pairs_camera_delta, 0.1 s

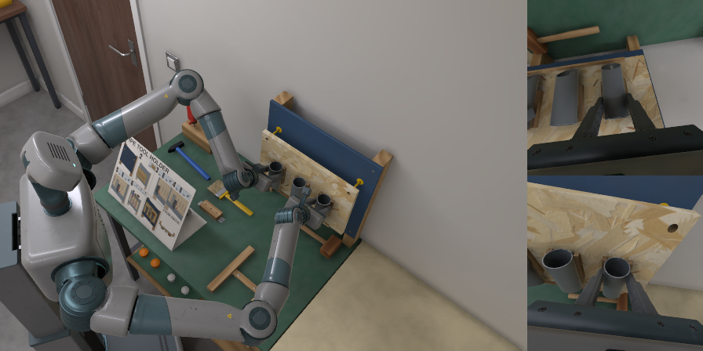R 206 106 1602, 50 -10 86, 76 53 -38, 49. L 39 -10 1686, 50 -10 86, -76 -53 37, 49. Base. Camera 2423, 6 -63 -78

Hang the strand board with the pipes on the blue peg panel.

R: position x=+3 y=-6 z=+1 rotation rx=+0.8 ry=+0.4 rz=-0.2 grip=-10 | L: position x=+4 y=-6 z=+2 rotation rx=+0.8 ry=+0.4 rz=-0.5 grip=-10
